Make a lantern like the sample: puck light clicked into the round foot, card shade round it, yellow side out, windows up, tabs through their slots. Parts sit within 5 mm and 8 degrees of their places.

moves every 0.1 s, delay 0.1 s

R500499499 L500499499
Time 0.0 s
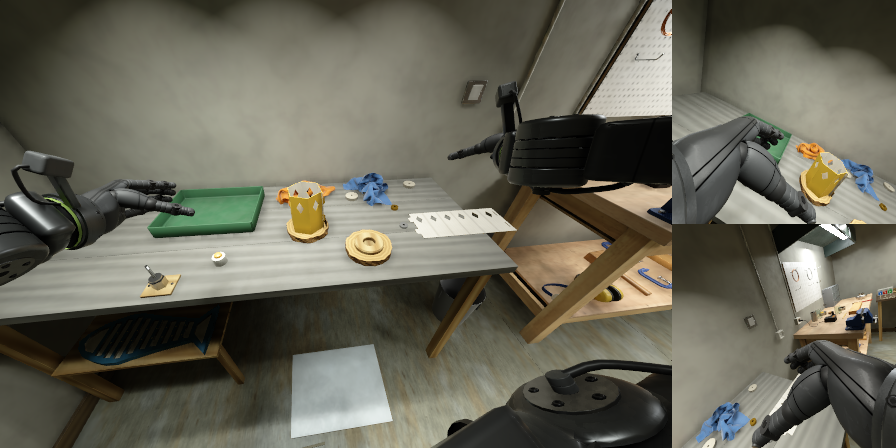C539 R568543357470549582592492539080t513490603i518589604m503590605r489590602l476588586e608510256 L436554330563547562569502428081t513510603i518411604m503411605r489410602l476412586e378564235 E478538

R500502499 L500502499
R500509499e500509501 L500509499e500510500
R500519498e500519501 L500519499e500519500
R500527499e500527501 L500527499e500527500
R500530499e501530501 L500530499e500530500
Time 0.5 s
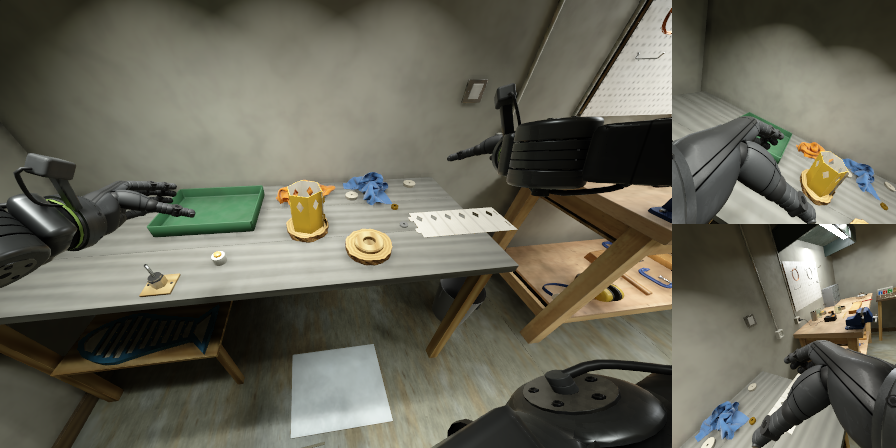C539 R568544357470549582592492539080t513490603i518589604m503590605r489590602l476588586e608511257 L436554330563547562569502428081t513510603i518411604m503411605r489410602l476412586e378565235 E478538

R500529499e500529501 L500529499e500530500
R500523498e499526499 L500523498e500526501
R500514498 L500514498
hold
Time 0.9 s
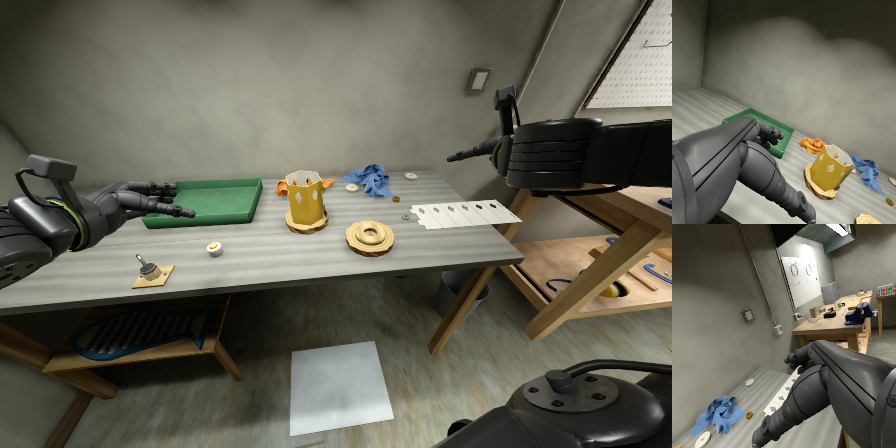C539 R568544357470549582592492539080t513490603i518589604m503590605r489590602l476588586e608511257 L436555330563547562569502428081t513510603i518411604m503411605r489410602l476412586e378565235 E478538

hold
hold
L490511512497503507500t500498501i500502501m500503500r500503500l500502501
L480522525494506513500t500492501i500508501m500508500r500509500l500506503
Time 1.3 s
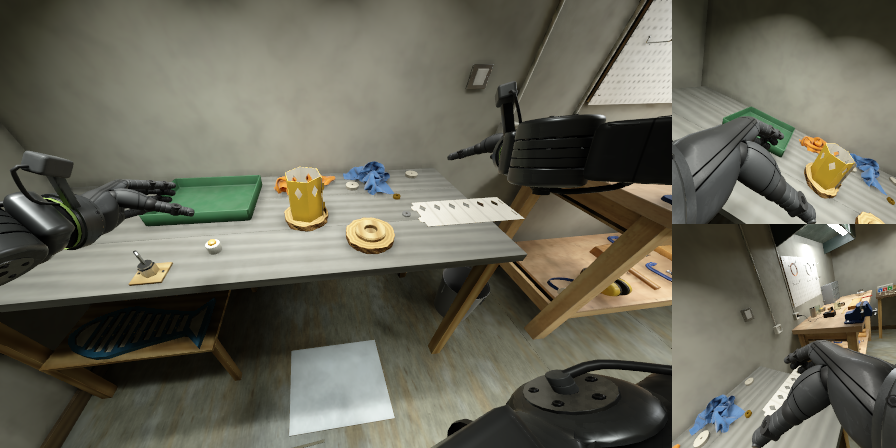C539 R568543357470549582592492539080t513490603i518589604m503590605r489590602l476588586e608510256 L436554330563547562569502428081t513510603i518411604m503411605r489410602l476412586e378564235 E478538

L472531535491509518500t500489501i500512501m500512500r500512500l500508504
L470535537490510520500t500494500i500505500m500505500r500505500
L471536537490510521500t500495500i500504500m500505500r500505500l500504502
R501499499 L473536536490510521500t500493501i500503500
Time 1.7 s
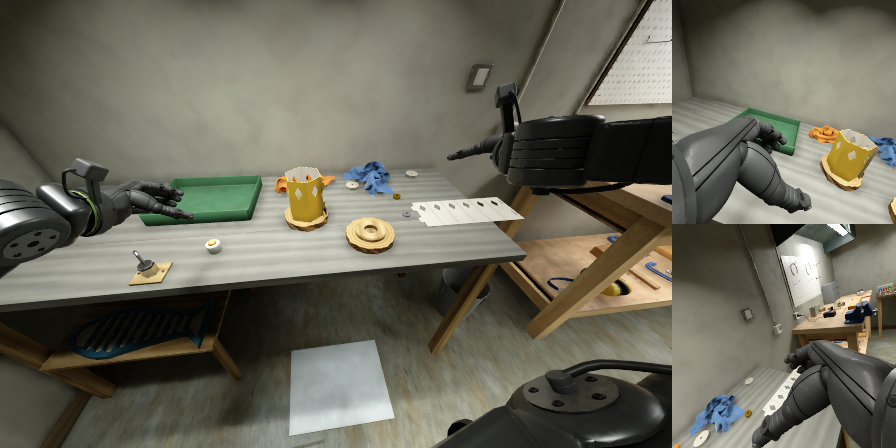C539 R568543357470549582592492539080t513490603i518589604m503590605r489590602l476588586e608510256 L427564341558564551561507421067t513501604i518421605m503420605r490420602l476420590e379565238 E478538

L475536535490510521500t501477500i500512501m500507500
L477537534490510521500t500495500i500501500m500501500
L478537532490510522500t500506499e515497530
L480537531490510522500i500495499e517496531
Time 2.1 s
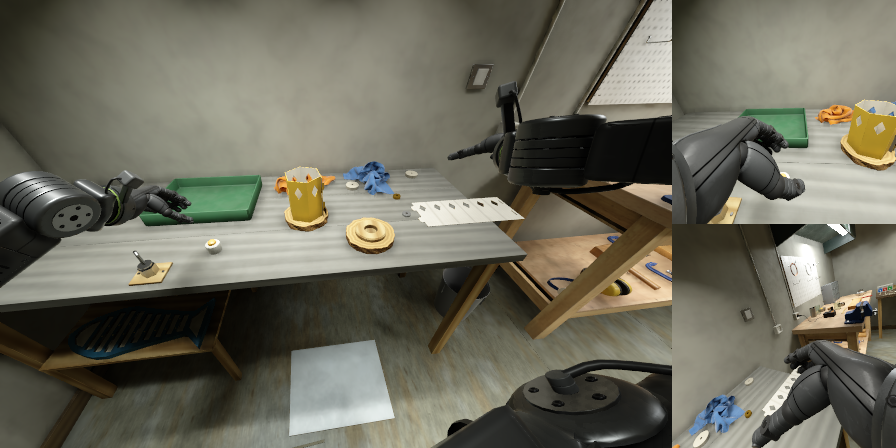C539 R568543357470549582592492539080t513490603i518589604m503590605r489590602l476588586e608510256 L419577352546581536549511413049t513488605i518427606m503425605r490423602l476421590e382565247 E478538

L482537530490510522500e519497531
L484538529490509521500e522497534
L486539528490509521500
L488539527490510522500
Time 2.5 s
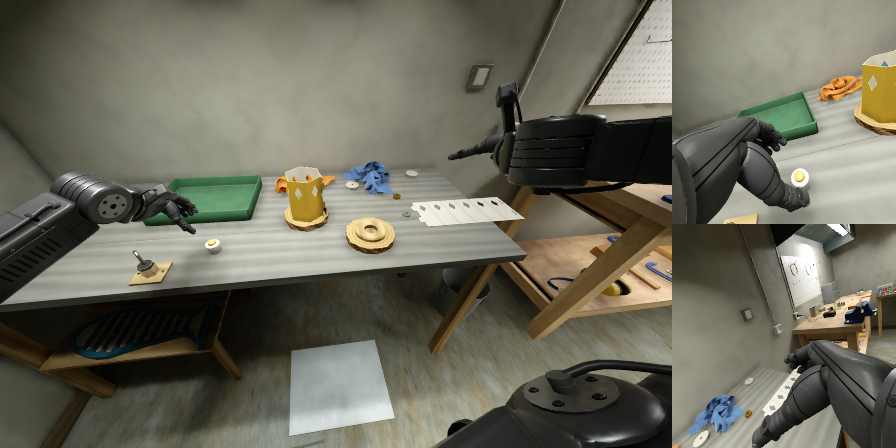C539 R568543357470549582592492539080t513490603i518589604m503590605r489590602l476588586e608510256 L412590361529593521536510407062t513498604i518424605m503423605r490423602l476421590e388564257 E478538

L490540526490510522500
L492540524491510521500
L493538522493507516500
L494534518496504510500
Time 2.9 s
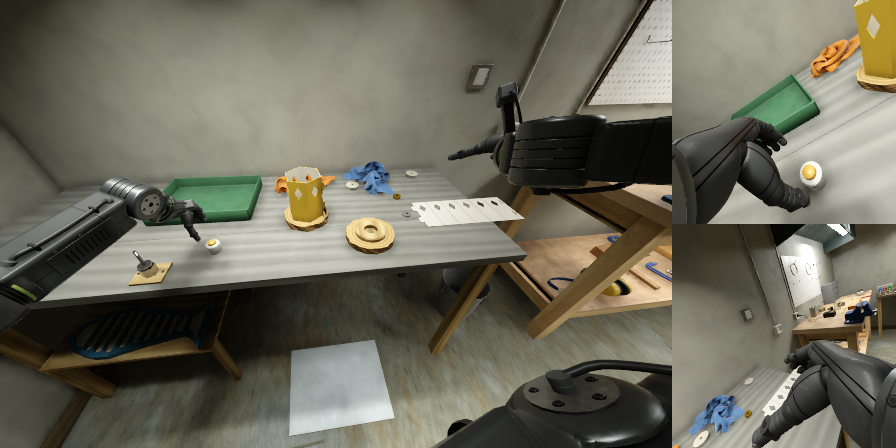C539 R568543357470549582592492539080t513490603i518589604m503590605r489590602l476588586e608510256 L408603370508599509524506403062t513498604i518424605m503423605r490423602l476421590e397565267 E478538

L496523511
L498512505
hold
L499501499
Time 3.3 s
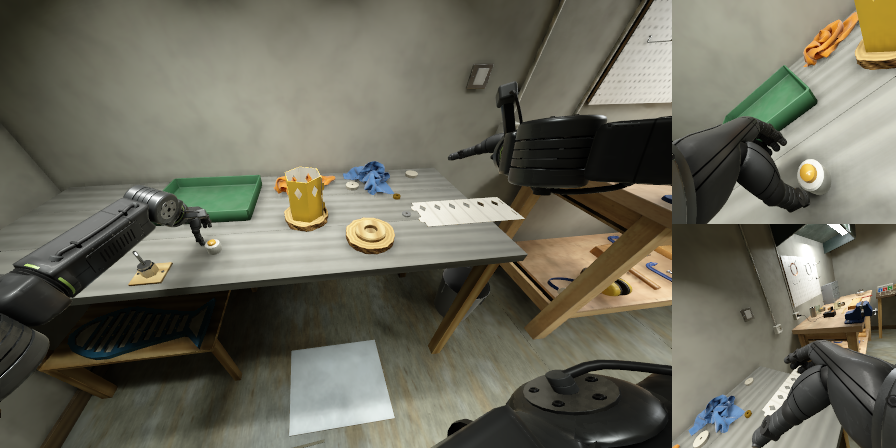C539 R568543357470549582592492539080t513490603i518589604m503590605r489590602l476588586e608510256 L407610374502600506521505402062t513498604i518424605m503423605r490423602l476421590e404567273 E478538

hold
hold
L507507495t500498500i500501500r500503500l500503501
L514515492t500489500i500506500m500503500r500505500l500505501
L514520492t500497500i500503500m500502500r500502500l500501500
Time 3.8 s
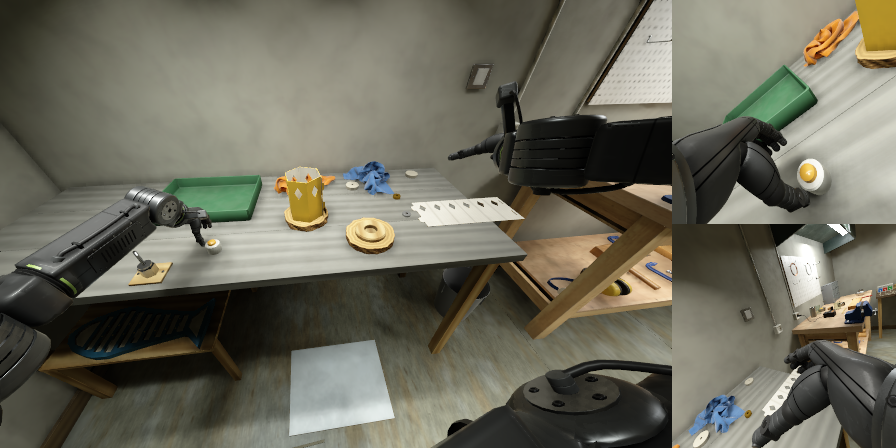C539 R568543357470549582592492539080t513490603i518589604m503590605r489590602l476588586e608511256 L407611373502600506521505402062t513498604i518424605m503423605r490424602l476422591e404568273 E478538

L510520495t500495500i500506500m500505500r500505500l500504500
L504517497t500496500i500505500m500505500r500505500l500506500
L501513498i500505500m500505500r500505500l500507500
L500508498t500496500i500505500m500505500r500505500l500506500
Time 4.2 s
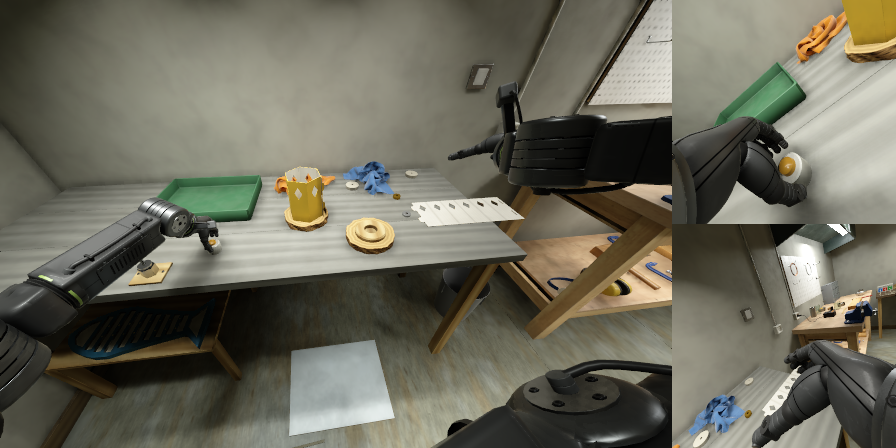C539 R568543357470549582592492539080t513490603i518589604m503590605r489590602l476588586e608511256 L411618372502600506521505402049t513491604i518430605m503428605r490430602l477429591e403571272 E478538

Lt500496500i500505500m500505500r500505500l500506500
L500501499t500496500i500505500m500505500r500505500l500507500
Lt500496500i500505500m500505500r500505500l500506500
Lt500496500i500505500m500505500r500505500l500506500
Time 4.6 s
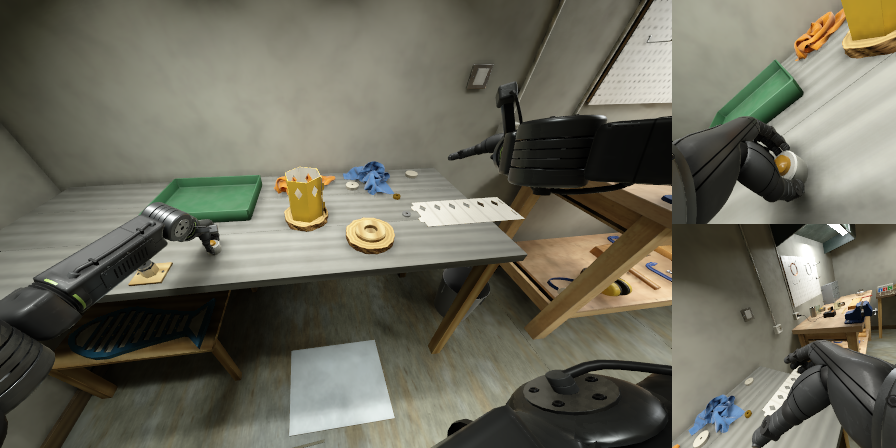C539 R568543357470549582592492539080t513490603i518589604m503590605r489590602l476588586e608511256 L411620372502600506521505402038t513486604i518436605m504434605r490436602l477437591e403572272 E478538

Lt500501500i500505500m500502500r500505500l500505500
Lt500489498i500505499m500502499l501500500
Lt502475493i500510497m500505498l500498500
Lt503465487i499515495m500508497
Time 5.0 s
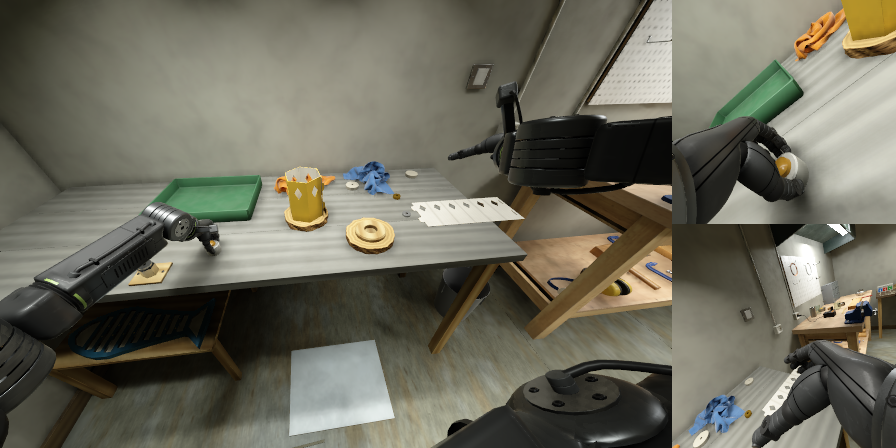C539 R568543357470549582592492539080t513490603i518589604m503590605r489590602l476588586e608511256 L411620372502600506521505402035t513486605i518440605m504437605r490442602l477443591e403572272 E478538

Lt503468488i499516495m500510497r500505499
Lt503468488i499519495m500513497r500506498l500502500
Li499520494r501507498
L500498498t502467487m501513496
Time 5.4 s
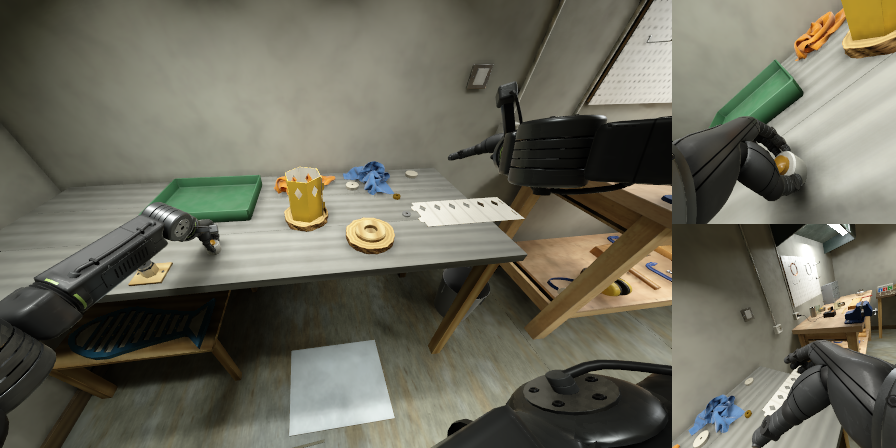C539 R568543357470549582592492539080t513490603i518589604m503590605r489590602l476588586e608511256 L411620372502600506521505402031t514481604i518439605m503436605r489442602l477441591e403572272 E478538

L500498497t501466486
Lt501465485i500520493
L499499498i500520494
Lt500465485
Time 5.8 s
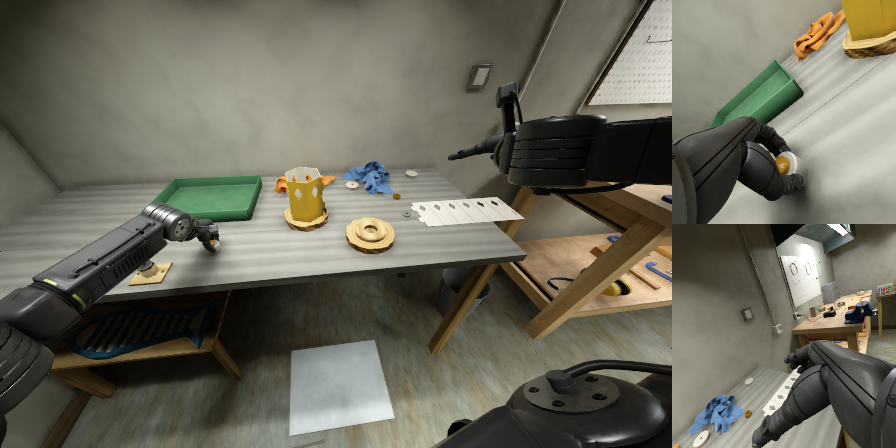C539 R568543357470549582592492539080t513490603i518589604m503590605r489590602l476588586e608511256 L411620371502600506521505402030t515481604i517440605m503437605r489443602l477442591e403572271 E478538

hold
hold
L499477498
L497455496500499500500e494477500
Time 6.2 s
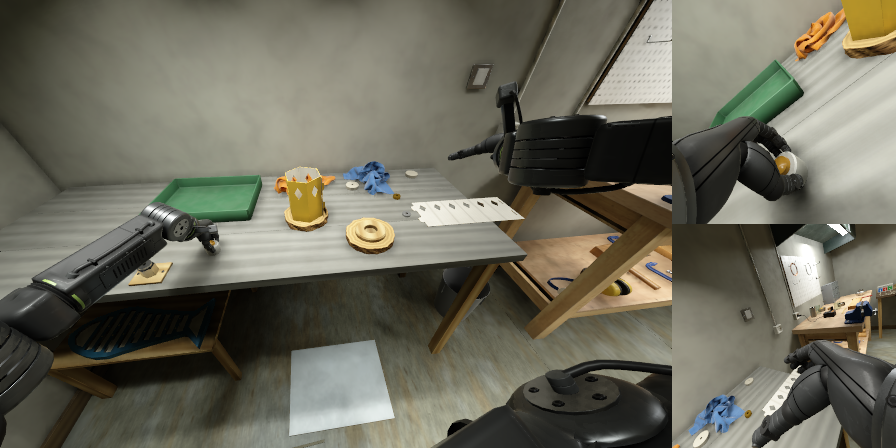C539 R568543357470549582592492539080t513490603i518589604m503590605r489590602l476588586e608511256 L411620371502600506521505402030t514482604i518441605m503437605r490443602l477442591e403572271 E478538

L494436493500497500500e491468498
L490431490500495500500e490465495
L485432485500493500500e488468490
L478435481500491500500e487469488
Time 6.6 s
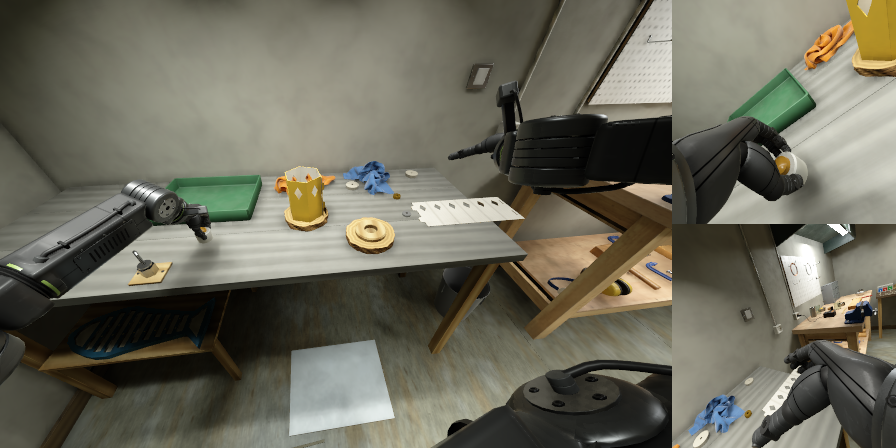C539 R568543357470549582592492539080t513490603i518589604m503590605r489590602l476588586e608510256 L409603370502600506524506403030t514482604i518441605m503437605r490443602l477442591e400564270 E478538

L471441475500490500500e484473484
L464448470500490500500e481476479
L457458464500491500500e477482473
L453467461500491500500t499465485e476487469
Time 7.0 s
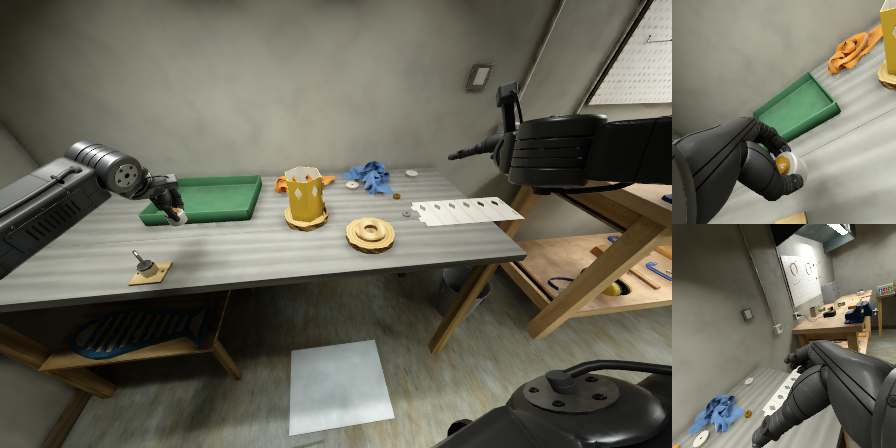C539 R568543357470549582592492539080t513490603i518589604m503590605r489590602l476588586e608510256 L401584363501600507534506406030t514482604i518441605m503437605r490443602l477442591e395554265 E478538

L449477458500491500500e475493465
L448484457500491500500e476497463
L447492456499492500500e477500460
L448498457499493500500
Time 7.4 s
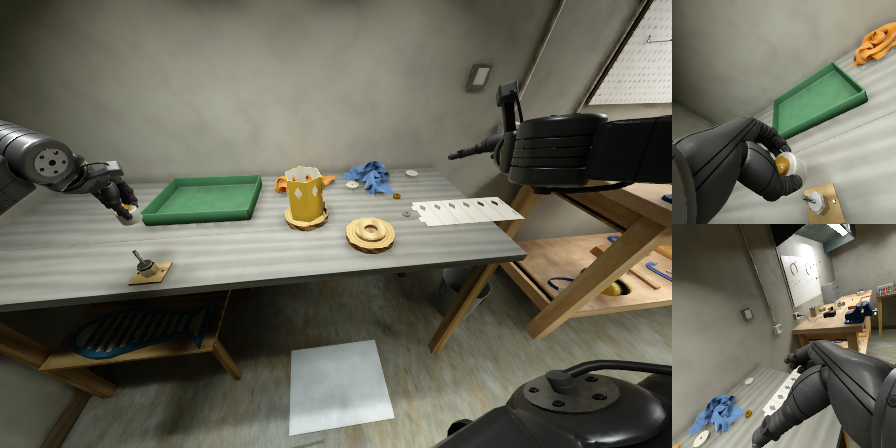C539 R568543357470549582592492539080t513490603i518589604m503590605r489590602l476588586e608510256 L385575351501600507543506410030t513482604i518441605m503437605r490442602l477442591e387551254 E478538

L457502463499494500500
L468503473
L482502484500498500500
L491500492
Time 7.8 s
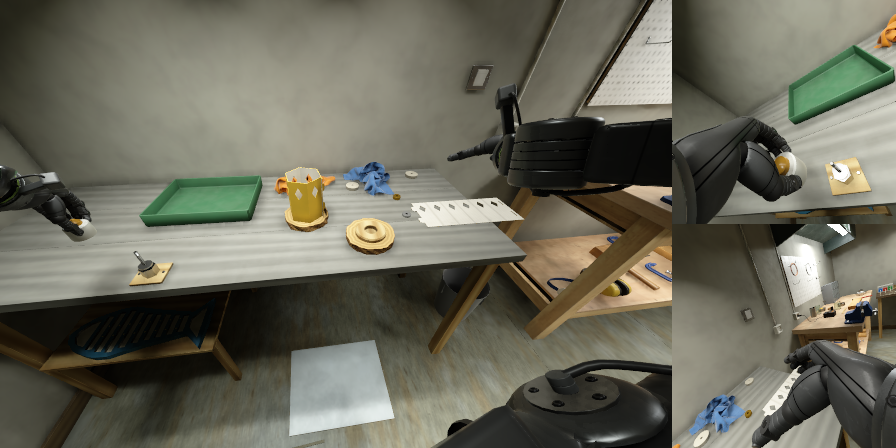C539 R568544357470549582592492539080t513490603i518589604m503590605r489590602l476588586e608511257 L370575339500600506549505413030t513482604i518441605m503437605r489442602l477442591e381553243 E478538

hold
hold
hold
hold
B499496499
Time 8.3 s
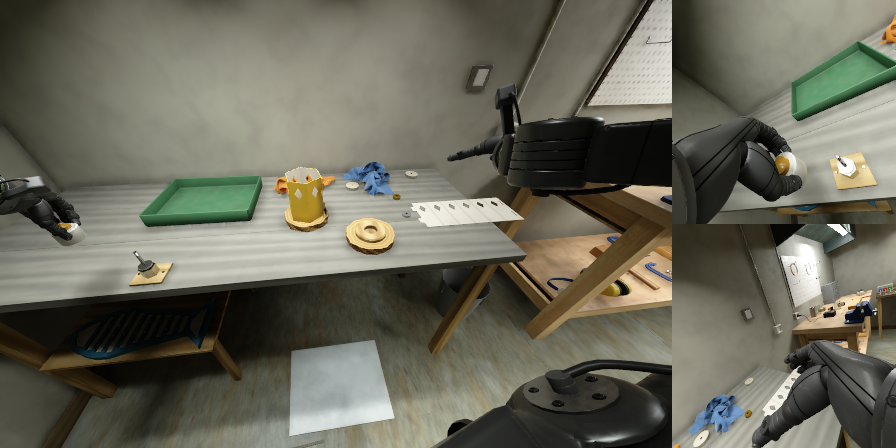C539 R568544357470549582592492539080t513490603i518589604m503590605r489590602l476588586e608511256 L368576337500600507550506413030t513482604i518441605m503437605r489442602l477442591e380553241 E478538

B499489497
B498480494
B496471491
B494463489
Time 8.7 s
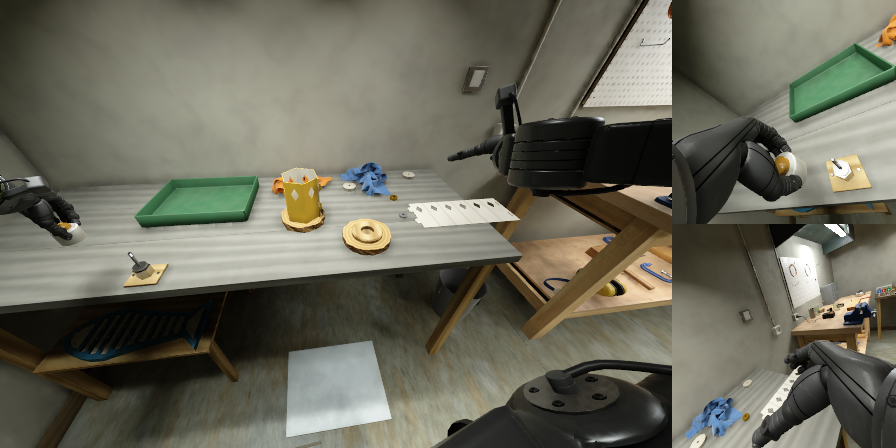C539 R569543357470549582592491539080t513490603i518589604m503590605r489590602l476588586e610511257 L368576337501600507550505413030t513482604i518441605m503437605r489442602l477442591e381553242 E478538

B494456488
B493450486
B492445484
B491440482
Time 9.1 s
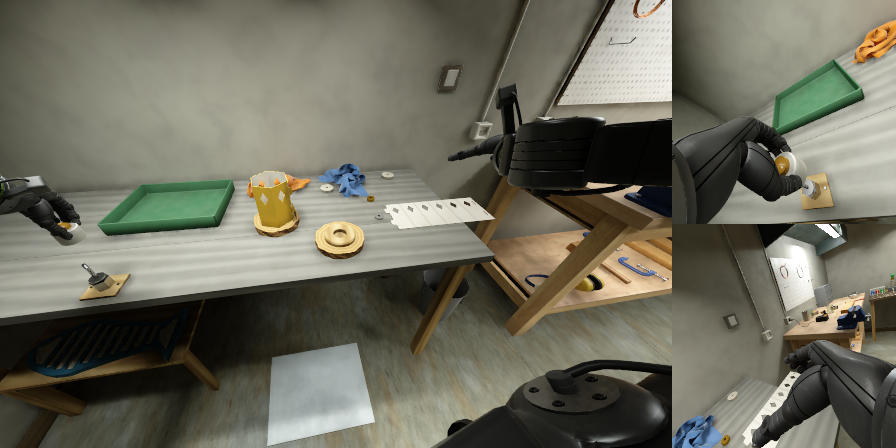C539 R569543357470549582592491539080t513490603i518589604m503590605r489590602l476588586e609511257 L368576337500600507550506413030t513482604i518441605m503437605r489442602l477442591e380553241 E478538

B491435481
B490431480
B490429479
B490428479
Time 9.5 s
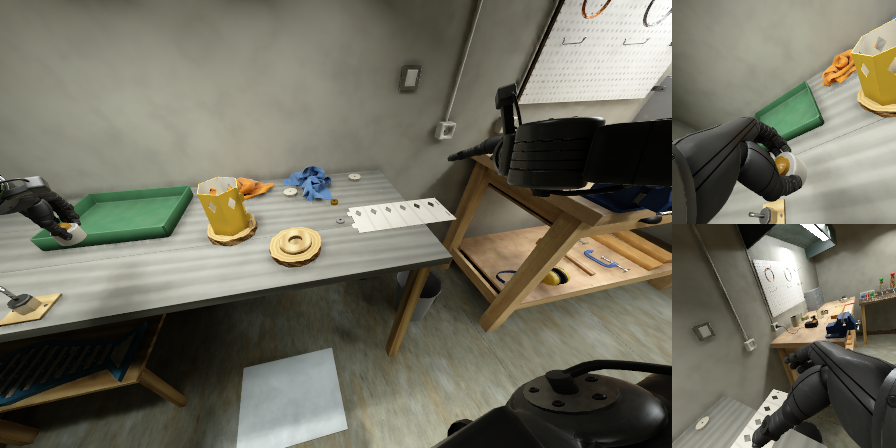C539 R568543357470549582592491539080t513490603i518589604m503590605r489590602l476588586e609511256 L368576337500600507550505413030t513482604i518441605m503437605r489442602l477442591e380553241 E478538

B490428479
B489428479
B489430480
B490432481
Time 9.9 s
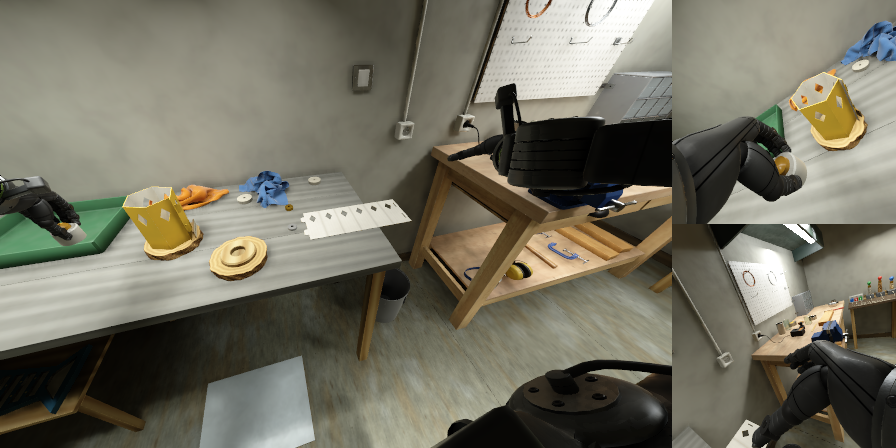C539 R568544357470549582592492539080t513490603i518589604m503590605r489590602l476588586e608511256 L368576337500600506550505413030t513482604i518441605m503437605r489442602l477442591e380553241 E478538

B491436481
B492441482
B492446484
B493452487
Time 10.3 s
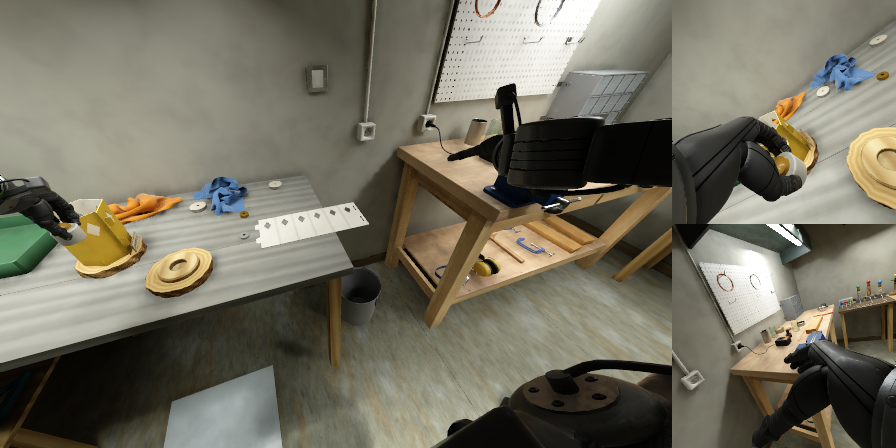C539 R568544357470549582592492539080t513490603i518589604m503590605r489590602l476588586e608511256 L368575337500600506550506413030t513482604i518441605m503437605r489442602l477442591e379553241 E478538

B494459488
B496467490
B497474492
Lt502465485 B498482495
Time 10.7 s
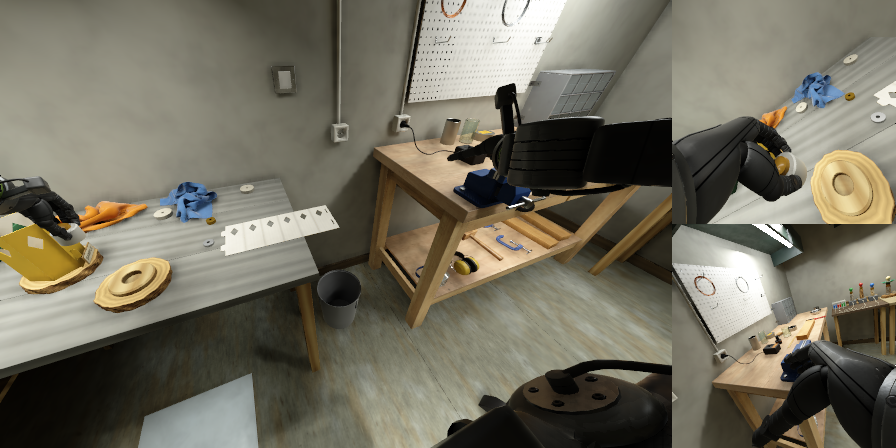C539 R568544357469549582592492539080t513490603i518589604m503590605r489590602l476588586e607511256 L368575337500600506550506413030t513482604i518441605m503437605r489442602l477442591e379553241 E478538

B499491498
hold
hold
hold
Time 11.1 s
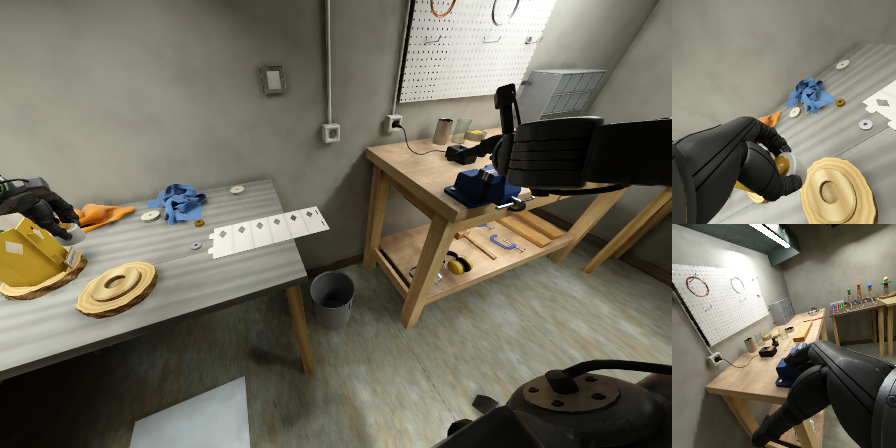C539 R568544357470549582592492539080t513490603i518589604m503590605r489590602l476588586e607511256 L368575337500600506550506413030t513482604i518441605m503437605r489442602l477442591e379553241 E478538

hold
hold
L498515500
L494532501
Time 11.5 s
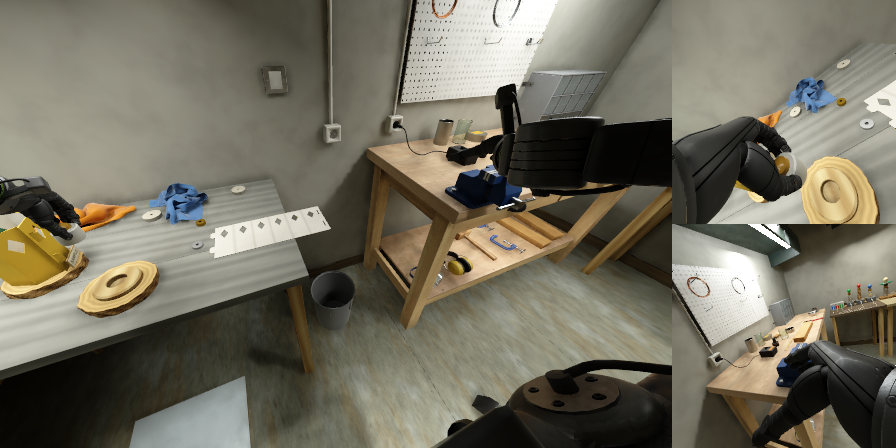C539 R568544357470549582592492539080t513490603i518589604m503590605r489590602l476588586e608511256 L368576337500600506550505413030t513482604i518441605m503437605r489442602l477442591e380553241 E478538

L492547501
L494551501
L496552500
L499551499
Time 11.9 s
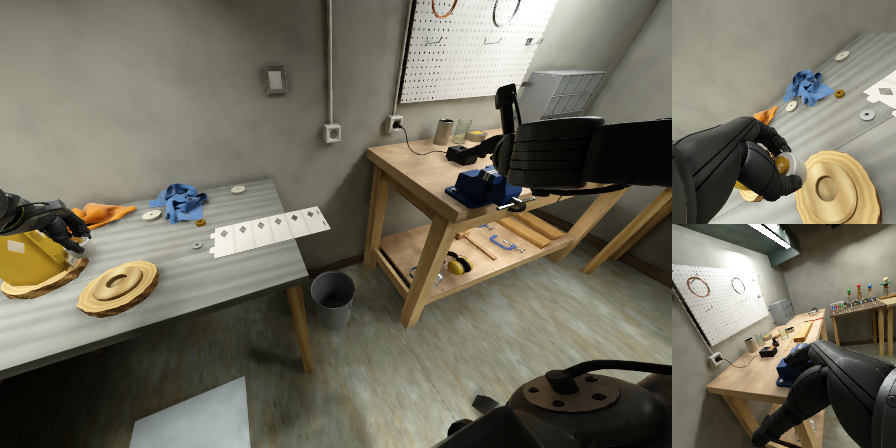C539 R568544357470549582592492539080t513490603i518589604m503590605r489590602l476588586e608511256 L366588338500600506550505413030t513482604i518441605m503437605r489442602l477442591e380558240 E478538

L499549499
L500543499e500513499
L500530499e501509500
Le500503500
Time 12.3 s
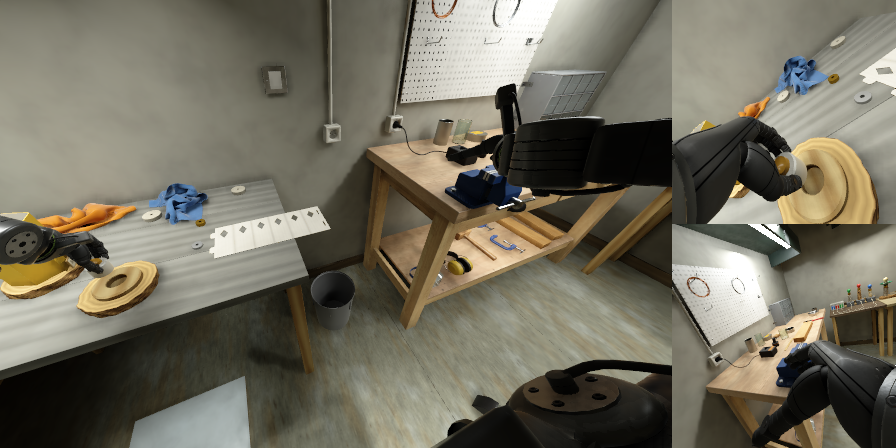C539 R568543357470549582592492539080t513490603i518589604m503590605r489590602l476588586e608511256 L365604338500600506550505413030t513482604i518441605m503437605r489442602l477442591e379565239 E478538

hold
hold
hold
hold
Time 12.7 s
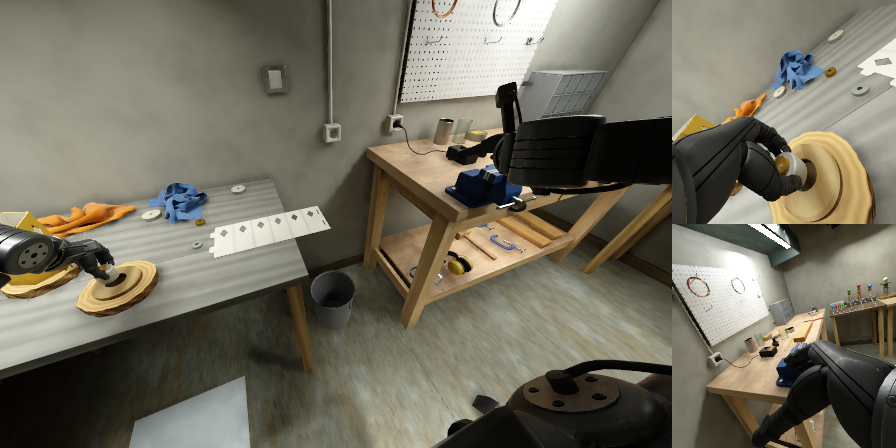C539 R568543357470549582592492539080t513490603i518589604m503590605r489590602l476588586e608510256 L365608338500600507550506413030t513482604i518441605m503437605r489442602l477442591e379565239 E478538

L503502500
L506503501500500499500
L506505501
L504504501
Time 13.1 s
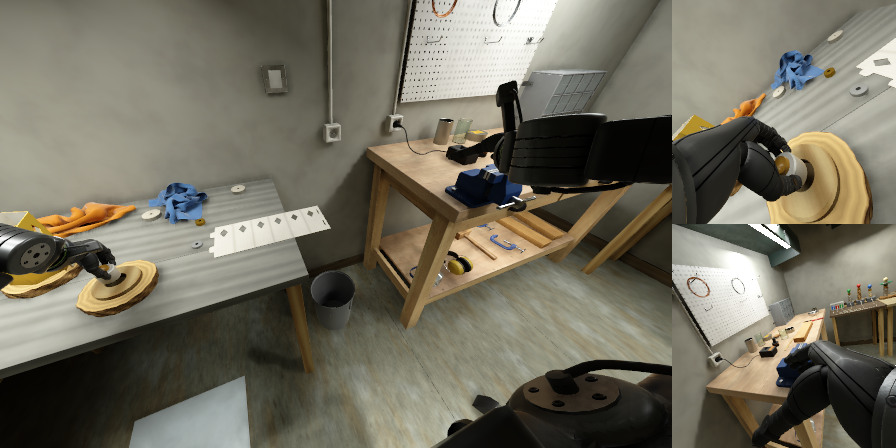C539 R568543357470549582592492539080t513490603i518589604m503590605r489590602l476588586e608510256 L366608338501600506550505413030t513482604i518441605m503437605r489442602l477442591e379565239 E478538

L502505500
L501505499
L501507499
L500508499
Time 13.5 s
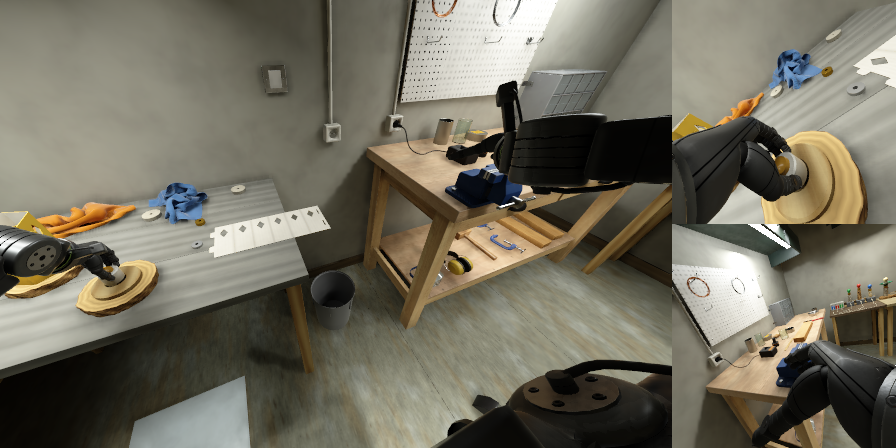C539 R568543357470549582592492539080t513490603i518589604m503590605r489590602l476588586e608510256 L367610338501600506550505413030t513482604i518441605m503437605r489442602l477442591e379566240 E478538

L500509499501500498500
L499508498502500497500
L500509497503500496500
L500509497502500496500
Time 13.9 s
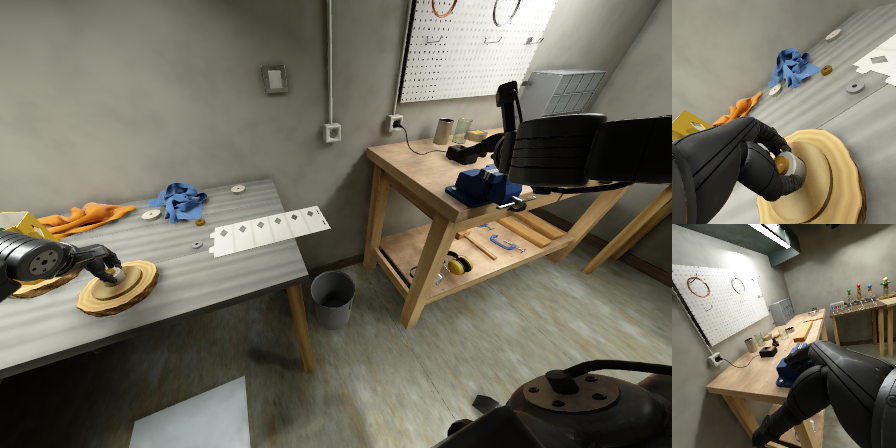C539 R568543357470549582592492539080t513490603i518589604m503590605r489590602l476588586e608510256 L367612339503600508550505413030t513481604i518441605m503436605r489442602l477442591e379567239 E478538

Li499520493m502514496
hold
L501506499500500499500
hold
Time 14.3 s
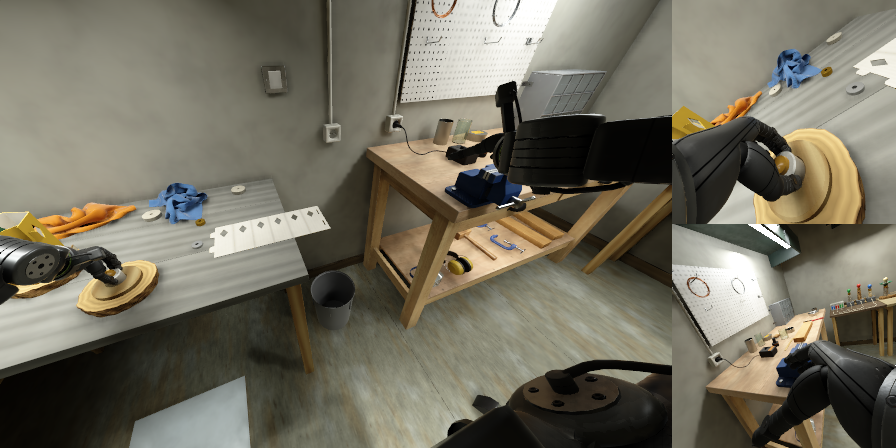C539 R568543357470549582592492539080t513490603i518589604m503590605r489590602l476588586e608510257 L367613339506599510550506414030t513481604i518441605m505436605r490442602l477442591e379568239 E478538

Lt503465486m500513497
hold
L501507499
L501510498498500500500
L501511498497500500500
hold
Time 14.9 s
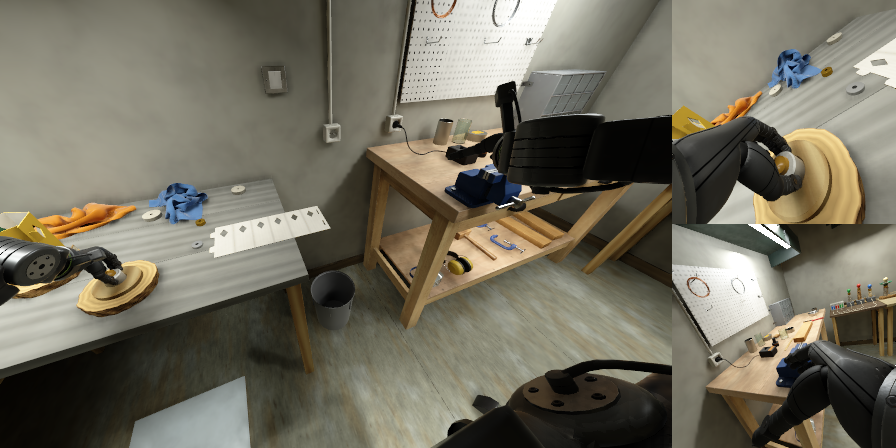C539 R568543357470549582592492539080t513490603i518589604m503590605r489590602l476588586e608510257 L366613339505599510550506414030t513481604i518441605m504436605r489442602l477442591e379568239 E478538

Lt504465485i498519494m500512497r500504499
hold
hold
L501513498496500501500
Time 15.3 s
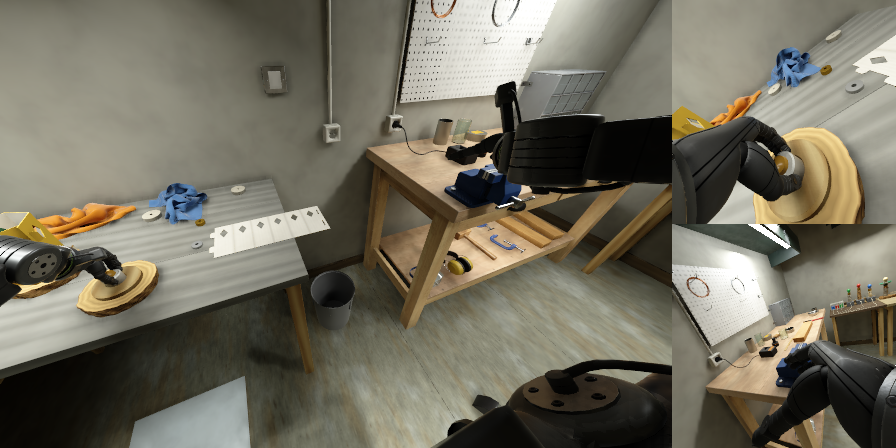C539 R568543357470549582592492539080t513490603i518589604m503590605r489590602l476588586e607510257 L366614339505600509550505414030t513481604i517440605m504436605r489441602l477442591e379568240 E478538

L501515498494500504500
L501515498494500504500
L500513498
hold
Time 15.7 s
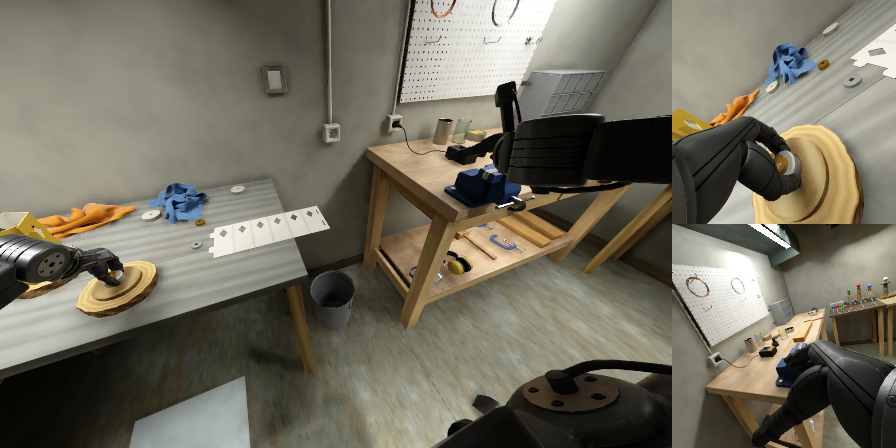C539 R568543357470549582592492539080t513490603i518589604m503590605r489590602l476588586e607510257 L366615339501600505550503413030t513480604i517440605m504436605r489441602l477442591e379568241 E478538

hold
L500507498
L500503499
L501499499
L502495500
hold
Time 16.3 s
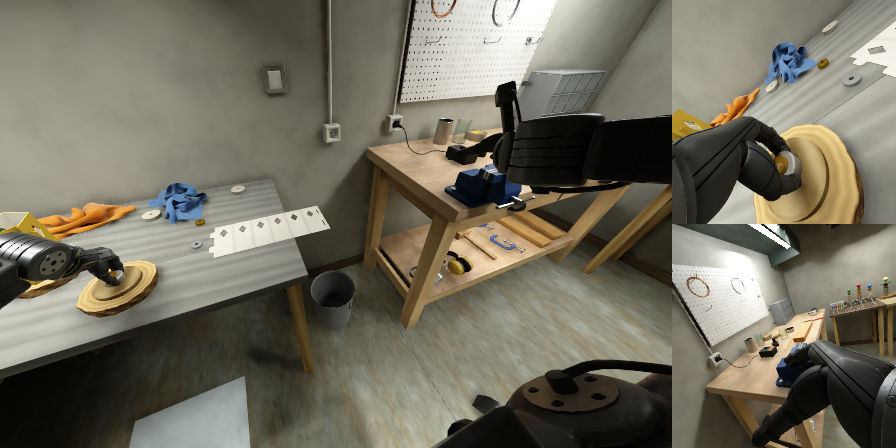C539 R568543357470549582592492539080t513490603i518589604m503590605r489590602l476588586e608510257 L367614339501600504550503413030t513480604i517440605m504436605r489441602l477442591e380568241 E478538

hold
L501496499
hold
hold
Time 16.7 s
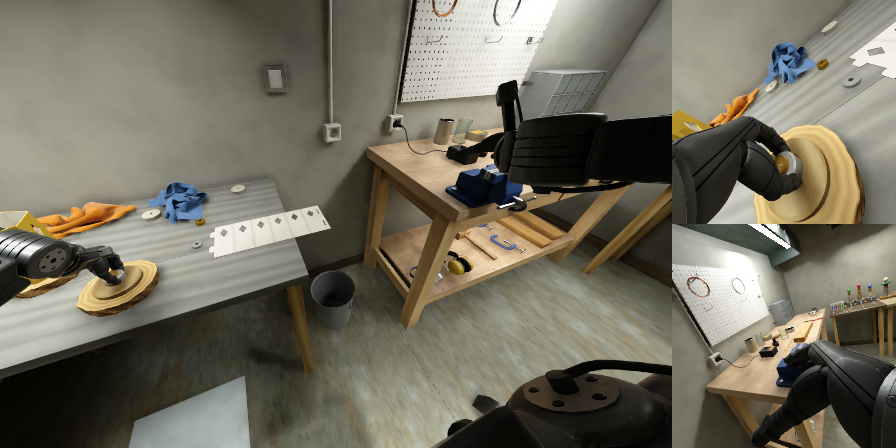C539 R568543357470549582592491539080t513490603i518589604m503590605r489590602l476588586e608510256 L368614338501600503550502413030t514480604i517440605m503436605r489442602l477442591e380567241 E478538

hold
L500499499
L500500499t501473490i500515496m500510498r501503499
Lt500490498i500505499m500503499r500501500
L501499499t500501500i500499500m500499500r500499500l500499500
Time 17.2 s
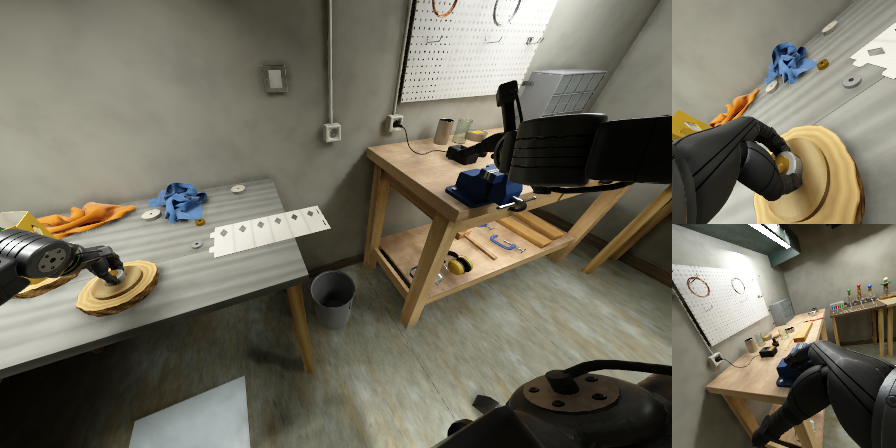C539 R568543357470549582592492539080t513490603i518589604m503590605r489590602l476588586e608510256 L368614338501600503550502413030t514481604i517440605m503436605r489442602l477442591e380567241 E478538

L501497499t500501500i499499500r500499500l500498500
L501495499t500501500i499498500m500498500r500498500l500497500
L500487499t500501500i500498500m500498500r500497500l500497500
L500479499t500504499i500495500m500496500r500495500l500495500
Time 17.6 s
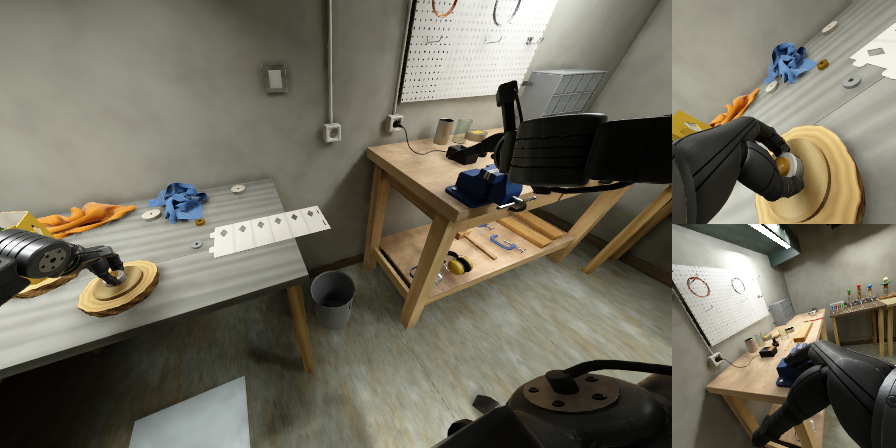C539 R568543357470549582592492539080t513490603i518589604m503590605r489590602l476588586e608510256 L368613338501600503550502413035t514483604i517438605m503434606r489440602l477441591e380567241 E478538

L500470499t499511500i500491500m500491500r500489500l500487500
L501465499t499514500i500486500m500486500r501485500l500486500
L501472499t499513501i500488500m500488500r501486500l501488499
Li501493500m500494499
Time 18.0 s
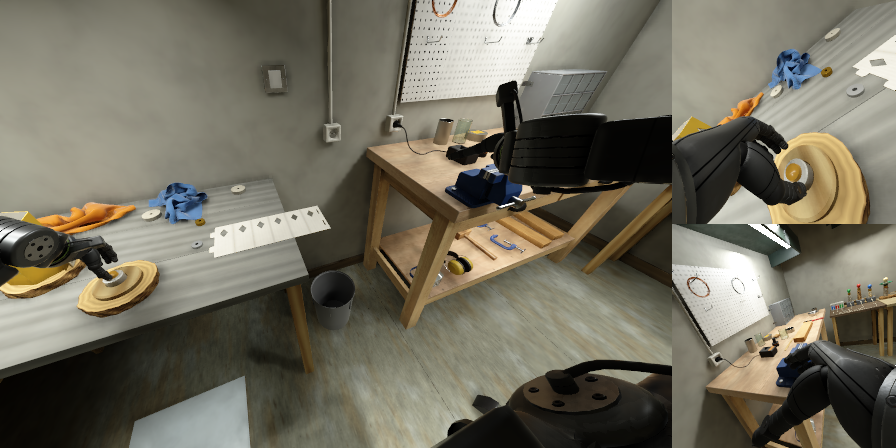C539 R568543357470549582592492539080t513490603i518589604m503590605r489590602l476588586e608510256 L368605339501600503550502413054t513493604i517428605m503425606r489429602l477428592e380564241 E478538

Lm500500499l500496498
L500498499m500503500
Lm500502500
hold
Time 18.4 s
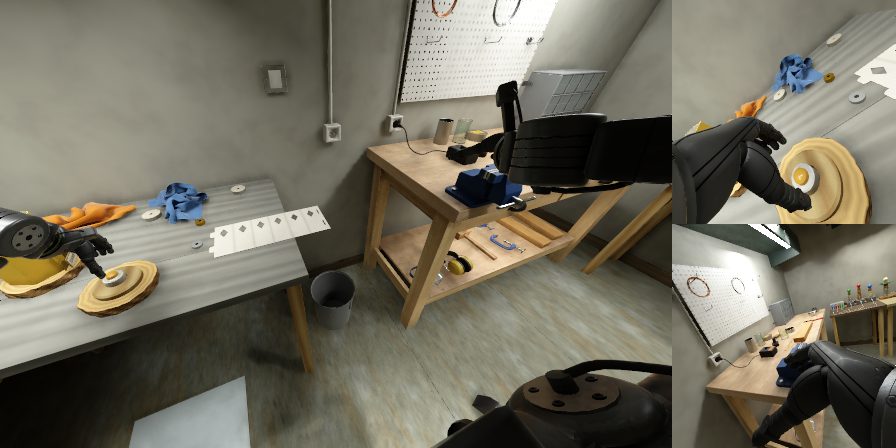C539 R568543357470549582592492539080t513490603i518589604m503590605r489590602l476588586e608510256 L368602338501600503550502413067t513501605i518421606m503421605r490421602l477423591e380563241 E478538

hold
Lt500502500i500497500m500498500r500506500l499498500
Lt500506500i501493500m501495501r500528492l501514502
Lt500508499i502491499m502491500r501543473l505538492
Lt500507498m502491500r502535459l506544471
Li501497499r501516465l502527460
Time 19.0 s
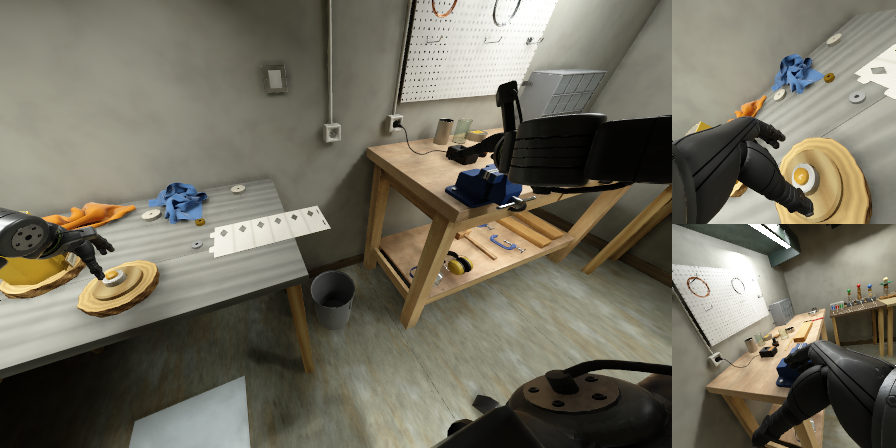C539 R568543357470549582592492539080t513490603i518589604m503590605r489590602l476588586e608510256 L368602338501600503550502413079t513506605i519414605m504416606r490450593l479440592e380563241 E478538

Lr501504483l500507471
Lr501501496l500500488
Lt500501500r500500498l500500495
Lr500500496l501499496
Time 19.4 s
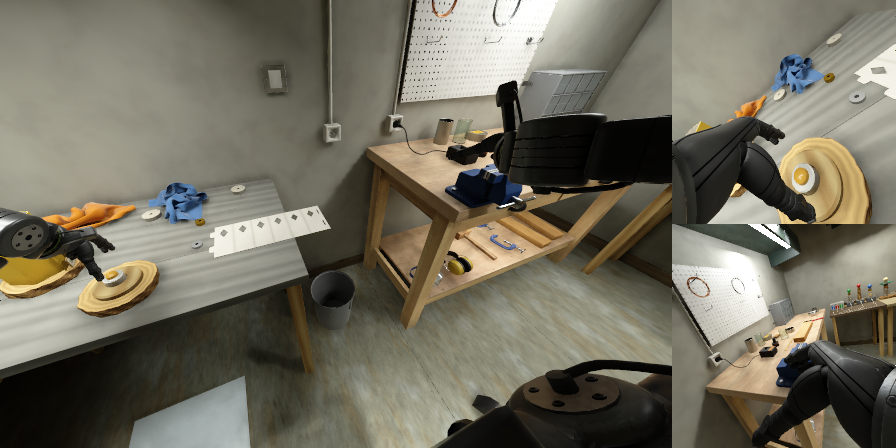C539 R568543357470549582592492539080t513490603i518589604m503590605r489590602l476588586e608510256 L368602338501600503550502413081t513510603i520411604m505410605r492467559l482468554e380563241 E478538

Rr500495501l500499500
Ri501500500m501500500r500472498l501485506
Ri502500500m502500500r501448478l504459500
Rr502454460l506448479
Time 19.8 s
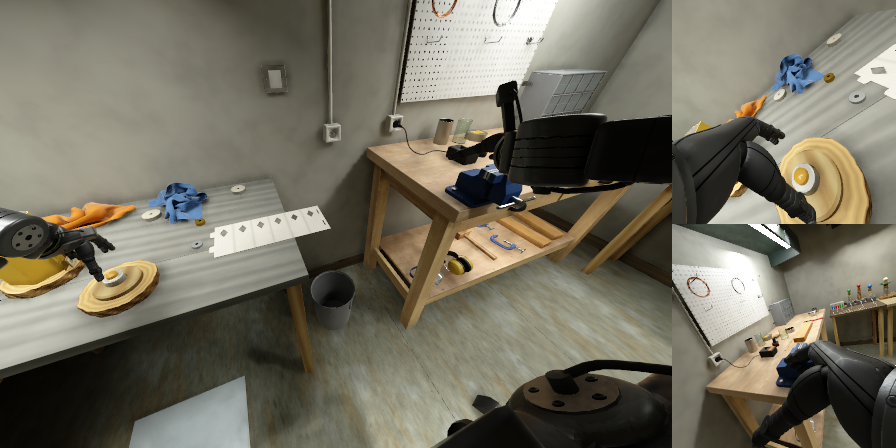C539 R568543357470549582592492539080t513490603i518589604m504590605r489580603l477584588e608510256 L368602338501600503550502413081t513511603i520411604m505410605r492467556l482467550e380563241 E478538

Rr501475458l504463462
Rr501494477l501486466
Rl500500482
Rr500500498l500500494
